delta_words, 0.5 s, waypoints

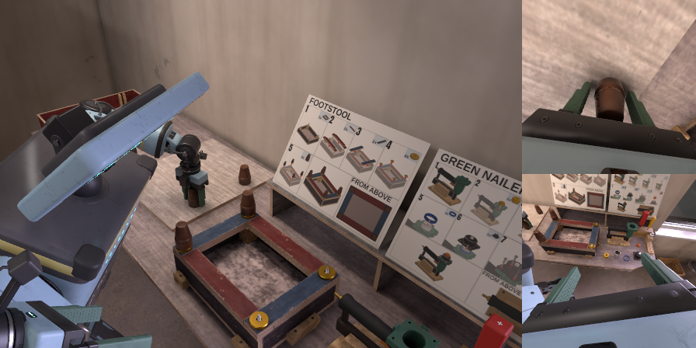R -190 458 347, 64 56 53, 75 -28 -60, 110. L -241 886 1206, 0 100 0, 81 0 -59, 64. Base. Camera 923, 0 54 84, 100 1 0

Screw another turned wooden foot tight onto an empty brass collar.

R down 1 tipaway 0 L down 4 tipaway 0 close 27 B500500500
